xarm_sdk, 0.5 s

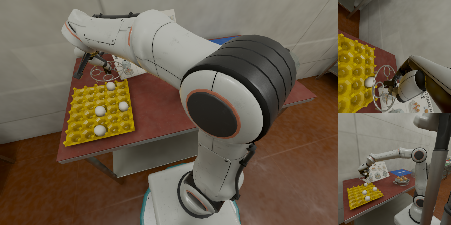R 640 271 165, 39 -32 -86, 71 70 6, 5, tips 22 49 176, 23 86 177, 10 64 89, -15 60 80, -31 59 73. Base. Camera 12 137 565, 58 -16 -80, -27 -96 0
arm.set_servo_cartesian([640.0, 270.7, 164.8, 176.0, 30.3, 132.7])
arm.set_gripper_position(31)
arm.move_thumb(21.9, 48.7, 175.7)
arm.move_index(22.6, 85.6, 177.2)
arm.move_middle(9.5, 64.4, 89.0)
arm.move_ring(-14.7, 60.4, 79.8)
arm.move_little(-31.2, 59.2, 72.8)
base.move(0.0, 0.0, 0.0)

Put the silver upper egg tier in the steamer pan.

arm.set_servo_cartesian([599.6, 154.2, 184.4, 177.4, 30.6, 118.9])
arm.set_gripper_position(0)
arm.move_thumb(22.8, 61.2, 171.8)
arm.move_index(24.3, 73.7, 173.3)
arm.move_middle(9.4, 64.4, 88.9)
arm.move_ring(-15.0, 60.9, 79.5)
arm.move_little(-30.3, 58.7, 73.3)
